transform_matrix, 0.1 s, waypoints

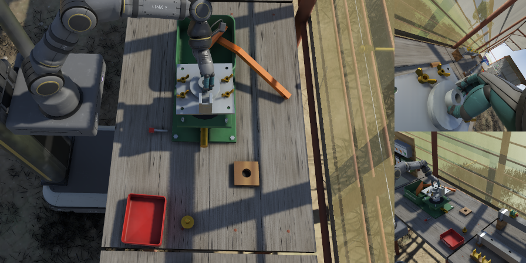R 538 1 214, -9 -15 -98, 26 -96 12, 30, tips 13 17 104, 20 60 106, 4 59 105. Base. Camera 531 -585 1224, -1 39 -92, 100 2 0
matrix: 0.961 0.259 -0.094 0.538 0.244 -0.958 -0.150 0.001 -0.129 0.122 -0.984 0.214; gripper: 0.030; thumb: 0.013 0.017 0.104; index: 0.020 0.060 0.106; middle: 0.004 0.059 0.105
base: 0.000 0.000 0.000

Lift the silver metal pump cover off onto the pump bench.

matrix: 0.961 0.260 -0.095 0.480 0.243 -0.957 -0.155 0.018 -0.131 0.126 -0.983 0.233; gripper: 0.015; thumb: 0.016 0.049 0.092; index: 0.017 0.036 0.097; middle: 0.004 0.049 0.102
base: 0.000 0.001 0.000
